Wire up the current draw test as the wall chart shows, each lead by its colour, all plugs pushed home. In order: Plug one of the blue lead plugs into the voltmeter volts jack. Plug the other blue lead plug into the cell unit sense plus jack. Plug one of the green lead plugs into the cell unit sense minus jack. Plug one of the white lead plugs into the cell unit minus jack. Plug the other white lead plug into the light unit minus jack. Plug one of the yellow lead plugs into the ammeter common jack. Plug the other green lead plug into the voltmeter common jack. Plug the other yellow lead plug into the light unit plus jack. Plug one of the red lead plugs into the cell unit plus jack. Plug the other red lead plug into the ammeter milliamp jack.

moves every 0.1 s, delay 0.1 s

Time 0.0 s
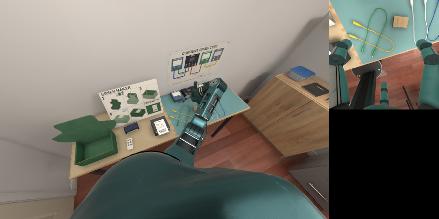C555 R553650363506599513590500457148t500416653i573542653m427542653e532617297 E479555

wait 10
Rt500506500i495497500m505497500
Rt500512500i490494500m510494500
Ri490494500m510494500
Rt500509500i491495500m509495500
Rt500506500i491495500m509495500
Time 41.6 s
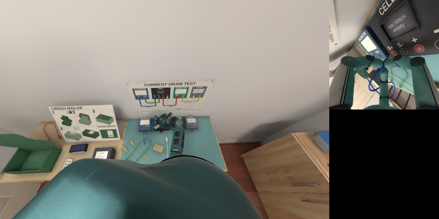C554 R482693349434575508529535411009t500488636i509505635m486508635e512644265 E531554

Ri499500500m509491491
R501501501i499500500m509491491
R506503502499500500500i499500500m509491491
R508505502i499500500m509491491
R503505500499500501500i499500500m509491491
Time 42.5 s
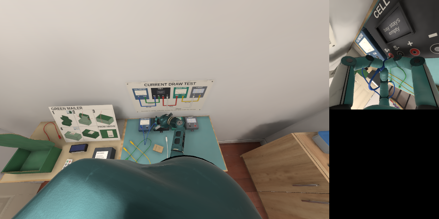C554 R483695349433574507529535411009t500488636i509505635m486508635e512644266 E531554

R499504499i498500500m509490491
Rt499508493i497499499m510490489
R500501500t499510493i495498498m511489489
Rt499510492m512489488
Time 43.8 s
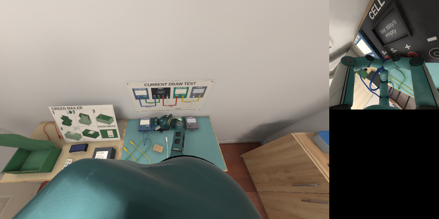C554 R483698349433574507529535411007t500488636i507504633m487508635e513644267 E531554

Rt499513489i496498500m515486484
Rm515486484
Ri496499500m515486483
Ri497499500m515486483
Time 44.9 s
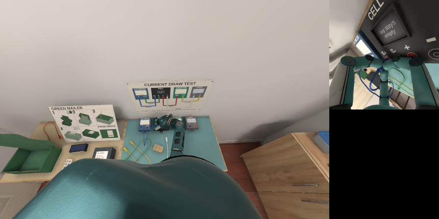C554 R483698349434575507530534411007t500487636i506503633m486508635e513644267 E531554

R497498500494499478500t500497500i503502500m498501500
R497498500494500478500t500497500i503502500m497502500
R497498500493500478500t500497500m498501500
R498499500493499478500i504502501m500500501
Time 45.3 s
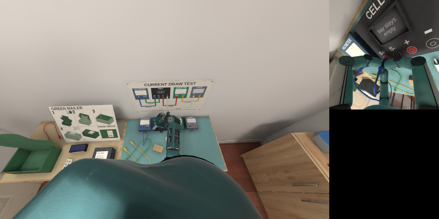C554 R482698348458591498538516409013t500484636i509505633m484509635e509644267 E531554

R498499500493499477500i504503502
R498499500494499480500t500505500i500500504m502499501
R499499500497499488500m504498500
Rt500505500m504498500
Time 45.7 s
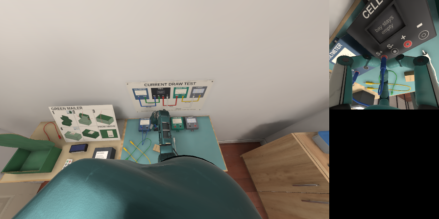C554 R482698348490599488541493409015t500485636i512507636m484509636e503642273 E531554

Rt500504500i496498500m504498500
Rt500499500i500500499m504498500
Ri500500499m504498500
Rt500505497i493496495m506497496
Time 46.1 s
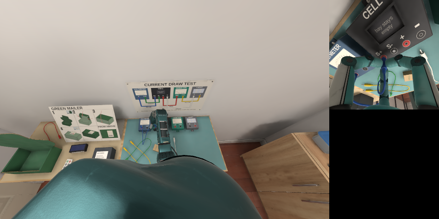C554 R482698348491599488541493409010t500487637i510506637m488507637e503642273 E531554

Rt500512492i485491488m513492489
R500502500t500515490i482489485m516491485
R500505500
R500509499t500515489i480489483m516491485
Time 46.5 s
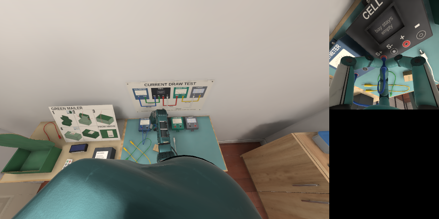C554 R483698348491599488541493409007t500488636i510506636m490506635e503641273 E531554

R499512498t500517488i478488481m518489483
R499515498t500518486i477487478m520488480
R499516498
R500516498i476486478
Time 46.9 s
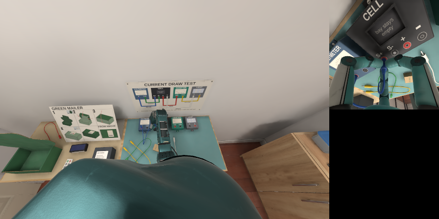C554 R482700349491599490541494409007t500488635i510506636m490506634e503641275 E531554

Rm521488481
R500510498
R500506498
R500503498
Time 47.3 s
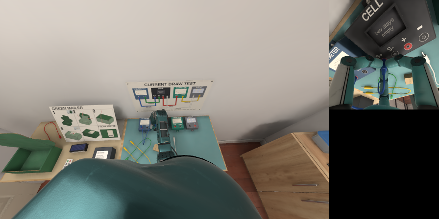C554 R482701350491599490541494409007t500488635i510506636m490506634e503642275 E531554

R500500498498500500500
R500499498
R499499498
hold
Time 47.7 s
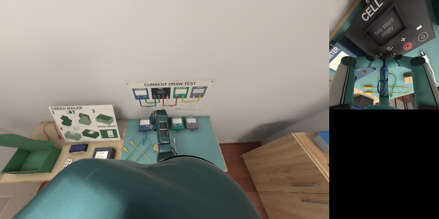C554 R483700348492599488541493409007t500488636i510506636m490506635e503641273 E531554

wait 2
Rt500511491i484491485m514492488
Rt500501497i496498495m503498497
Rt500495500i504502499m496502501
Rt500495501i505503500m495503502
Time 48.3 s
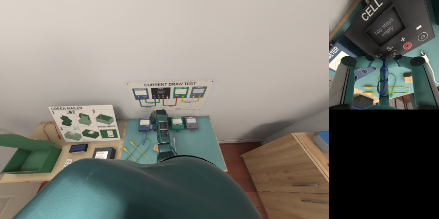C554 R483700348492599488541493409007t500488636i510506637m490506635e503641273 E531554

Rt500495502i505503501m495503502
R500495500t500496501i505503501m495503501
R501482501t500492500i507504500m493504500
R500466501t500488500i511506500m489506500
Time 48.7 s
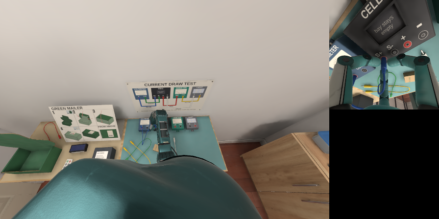C554 R482699348491599488541492409019t500482637i515509636m485509637e503642273 E531554

R499450504501499500500t500486502i512507502m488507502
R499440502501497500500
R500435493502495500500t500495501m494503501
R500440478503492500500
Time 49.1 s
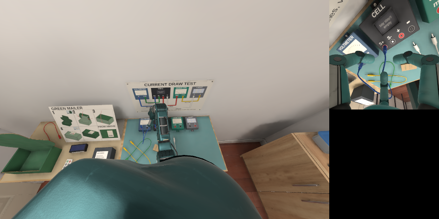C554 R482677348492599490543494410048t500467639i528516638m472516638e502640276 E531554

R500458457505488500500
R499478438507485500500
R496495428507484502500
R492503428506482504500
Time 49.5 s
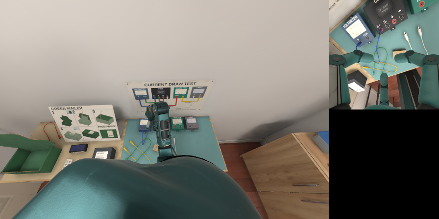C554 R482662333492600497556501417051t500466638i529516638m470517638e503644267 E531554

R485504432503478506500
R478500442501473508500t500504498i497498498m504498498
R473497464498469508500t500510498i492496498m509495498
R472498480496467508500t500512499i490495499m511494499
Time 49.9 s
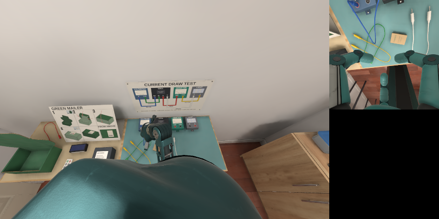C554 R476662306485599501577512438050t500467638i528516638m471517638e506648244 E531554

R474504485497466508500t500499499i500500499m501499499
R476512480498466509500t500507497i490494495m510494495
R477520473500467511500t500503500i497498500m503498500
R477528470501468513500t500508498i491495496m508495497
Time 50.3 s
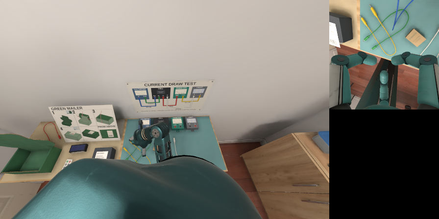C554 R465664296477597489596520480034t500474636i522513636m478512636e506648245 E531554

R475538474501469515500t500511494i487492491m513493491
R472544480501470515500t500499501i501501501m499501501
R473543486501472514500
R475539489501473512500
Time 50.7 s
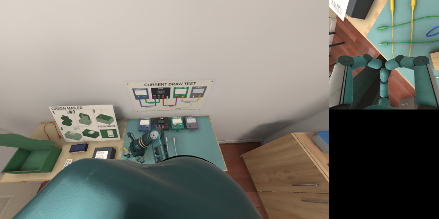C554 R454678286467592477589538523009t500485632i510506630m490506630e506648242 E531554

R479536490502476511500
R482535490502480510500m498501501
R488533492501487507500
R492530494500492505500
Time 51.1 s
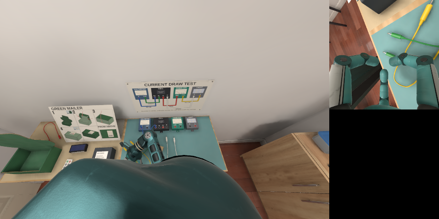C554 R444696280462586466567551554025t500479636i518510636m482510636e503647250 E531554

R497526496500495502500
R499520498501498501500
R500511500
hold
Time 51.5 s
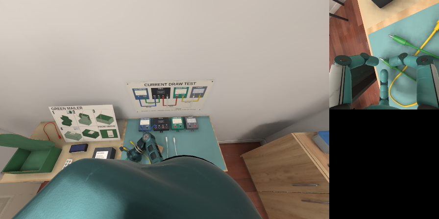C554 R443705279461585463562553558026t500479636i518510636m482511636e502647252 E531554

hold
R503504498500501500500
R504509497500502500500
R503511497500502500500
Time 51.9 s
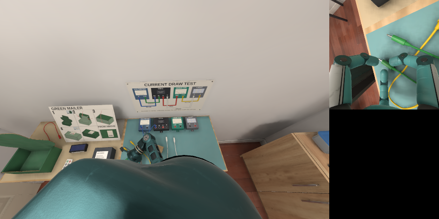C554 R444707278461585464562553558026t500479636i518510636m482511636e502647251 E531554

R502510499
R501510500
R500508500
R500508500t500503500i498499501m501499501
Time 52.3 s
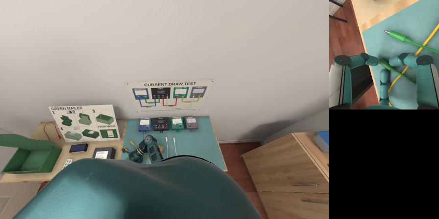C554 R444710278460585464563553557025t500479636i518510636m482510636e502647252 E531554

Rt500505500i497498501m503498501
Rt500505500
Rt500504500i496498500
Rt500504500i496498500m503498501
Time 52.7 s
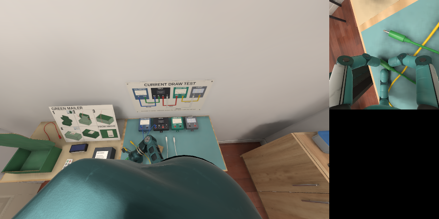C554 R444710279461585465563552557020t500483636i516509636m484509635e502647252 E531554

Rt500504500i496498500
Rt500504500i496498500m503498501
Rt500499500i501500500m503498501
Rm503498501
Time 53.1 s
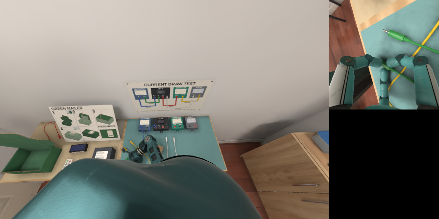C554 R444710279461585465563552557013t500486636i513507636m486508636e501647252 E531554

Rt500500499i498499498m501499499
Rt500503498i495497497m504498497
R498505499t500504498i494497497
R498502499i494496497m505497497
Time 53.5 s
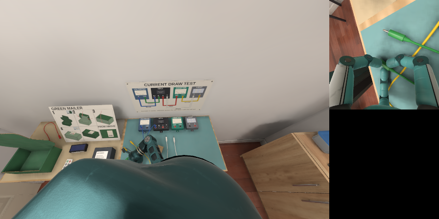C554 R444710279461585465563552557012t500486635i512507635m487508635e501647252 E531554

R499500499t500503499i493496496m506497496
R499497499i493496495m507496495
R499493499t500502499i492496495m508496495
R500489499t500502499i491495494m509495494
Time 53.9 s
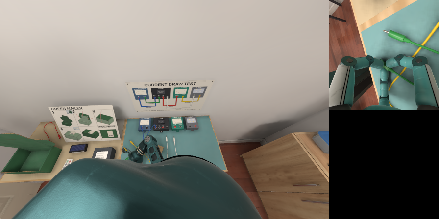C554 R444710278461585465563553557010t500490634i511507636m487508636e502647251 E531554

R501486500
R500484500i490495493m510494493
R499489500t500502500i489495492m511494492
Ri489494491m512494491
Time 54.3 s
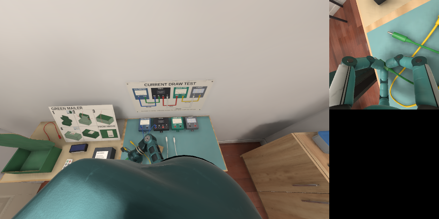C554 R444704278460585465563553557009t500491633i511506636m487508636e503648250 E531554

R500500500t500502499i488494490m513493490
Rt500502499i487494489
Ri487494490
Rt500501500i487494489m513493489
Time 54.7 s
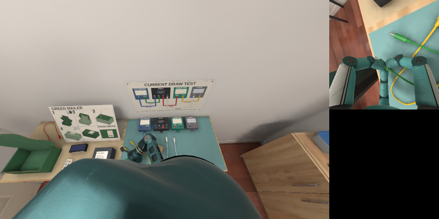C554 R444703278460585465563553557008t500492632i511506636m487508636e503648249 E531554

R500497501t500501501i487494489m513493489
R500486503502500500500i486494489m513494489
R500472506505500500500i486494489m514494489
R503459510512501501500i486494489m514494489
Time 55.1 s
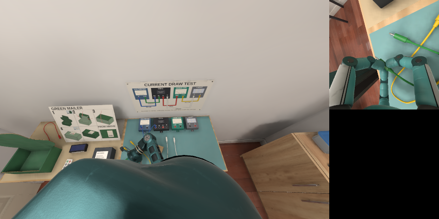C554 R444701279460585466563553557008t500492632i511506636m487508636e503648249 E531554

R506451515520501502500t500500501i486495489m514494489
R511450518527502502500i486495489m514494489
R515452520531503501500t500500502i486495489m514494489
R519457520532503500500i486495489m514494489
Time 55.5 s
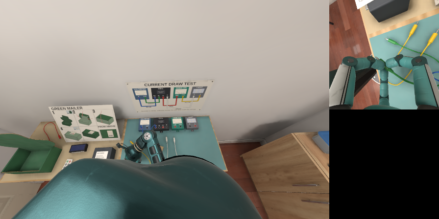C554 R446682285458590490563537568008t500492632i511506636m487508636e506648243 E531554

R523462521532504498500i485495488m514494489
R530470523532504495500i485495488m514494489
R537479525531503491500i485495488m514494489
R545495527528501485500i485496488m515494488
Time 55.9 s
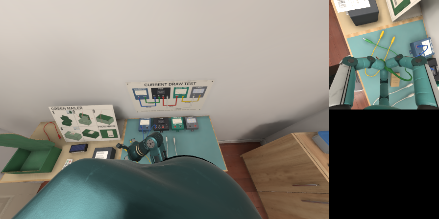C554 R456666295462586534568501574008t500492633i511506636m487508636e509648234 E531554

R550508529525499480500i485496488m515494488
R548516529522493478500t500500502i485496488m515494488
R542516528520487478500i485496488m515495489
R531506529520482481500i485496487m515495488
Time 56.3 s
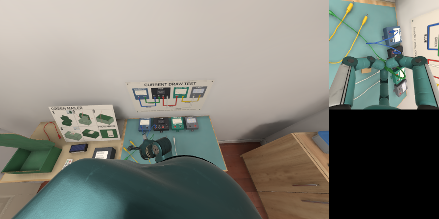C554 R476667308479575563560459569008t500491633i511506636m487508636e509647226 E531554

R520494529520479484500t500499502i485496488m515495488
R511485530520478486500i485496488m515495488
R505482530519477488500i485496488m515495488
R502482530518475489500i485496488m515494488
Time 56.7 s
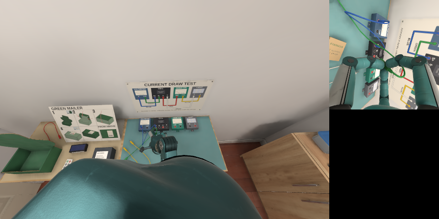C554 R486665320475559577527428564008t500491634i511506636m487508636e507647228 E531554

R500484531516474489500i485496488m515495488
R500493534514473489500i485496487m515495488
R500503536511471490500i485496487m515495488
R501512536507470491500i485496487m515495488
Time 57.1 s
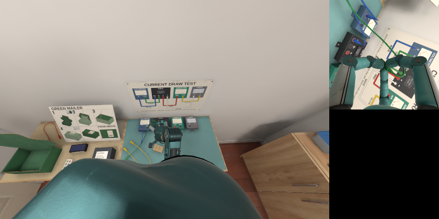C554 R486659333454547576493413549008t500490634i511506636m487508636e507648241 E531554

R503516535504469492500i485496487m515495488
R504517531502469491500i485496488m514495489
R504513526501469489500i485496488m514495489
R502507521501469488500i485496487m515495488
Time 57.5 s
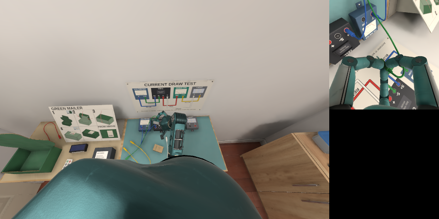C554 R486665347430549553464413532008t500490634i511506636m487508636e510645262 E531554

R502503517501470487500i485496488m515495488
R503502514501471486500i484496487m515495488
R503504510500472485500i484497488m514495489
R503514506498474486500i484497488m515495489
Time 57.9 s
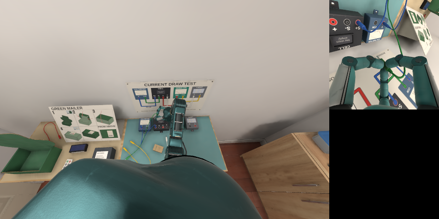C554 R487667354424561521439421510009t500490634i511506635m487508636e512638281 E531554

R503525501495477488500t500500502i484497488m515495489
R503534495494483492500i484497487m515495488
R501538491494489495500i484497487m515495488
R501537488495494497500t500500501i484497488m515495489
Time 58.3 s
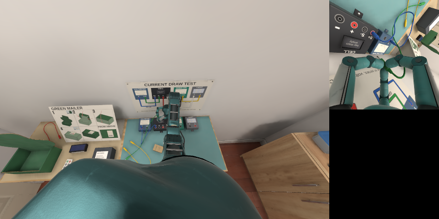C554 R489677354432573492427432491009t500490635i511506635m487508636e510631291 E531554

R501531488496497498500i484497487m515495488
R500524489496499499500i484497488m515495489
R499519491497500499500i484497488m515495489
R500511495i484497488m514495489
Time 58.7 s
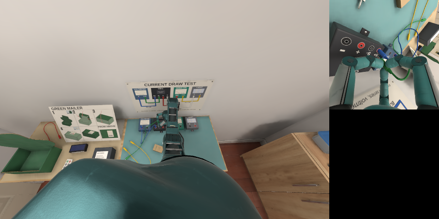C554 R489690349435574483426433491009t500489636i511506635m487507635e510631292 E531554

R500504498i484497488m515495489
Ri484497488m515495489
Ri484497488m515495489
Rt500501499i484497488m515495489
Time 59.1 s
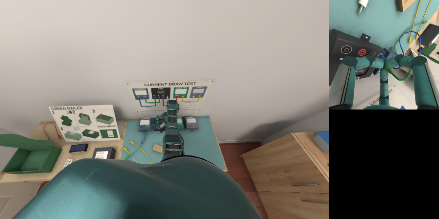C554 R489693348435574482426434492009t500489636i511506635m487507635e509632291 E531554

R503501499501500499500i485497488m515495489
R508503498503500498500i485497488m514496489
R508504498504500498500i485497488m514495489
R503504500i485497488m514496489
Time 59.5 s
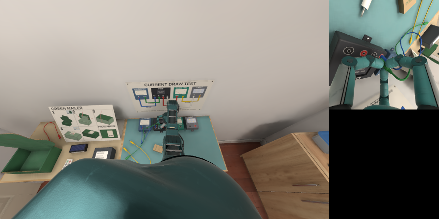C554 R491694347437576484424435490009t500489636i511506635m487507635e510633288 E531554

R497504502i485497489m514496490
R494504504i485497489m514496490
R495505503500500499500i485497489m514496490
R498504501i485497489m514496490
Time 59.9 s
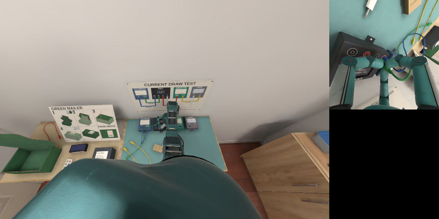C554 R490696348437576485424436489009t500489635i511506635m487508635e509633289 E531554

R500503499i485497489m515495489
R500503499i485497489m515495489
Ri485497488m515495489
Ri485497489m514496490
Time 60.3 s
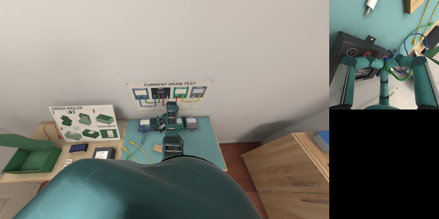C554 R490696348438577485424436489009t500489635i511506635m487507635e509633290 E531554

Ri485497489m514496490
Rt500504499i482496486m519493485
R500502500i481495485m519492484
R500503499t500505498i481495484m520492483
